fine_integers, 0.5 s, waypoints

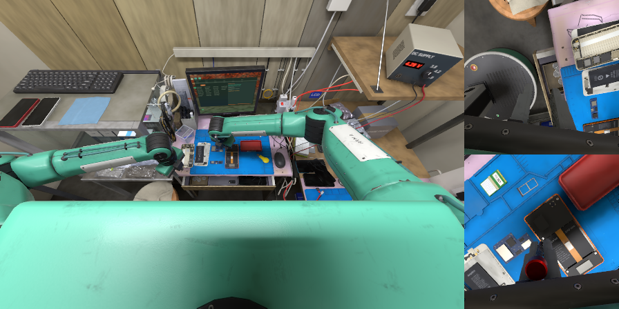R 570 36 69, 19 -12 -97, -45 -89 2, 6. L 394 239 134, 0 0 -100, 91 -42 0, 26. Base. Head 0 60. Camera 122 2 766, 50 0 -87, 0 -100 0
57043,3562,6855,29725,-7048,3273,611,39448,23865,13440,-26409,-16979,-23,2591,0,0,0,-10,10491

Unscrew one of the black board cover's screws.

57516,3801,6845,20423,-21145,2352,2,39439,23829,13426,-26410,-16979,-19,2591,-1,-8,-3,-14,10490
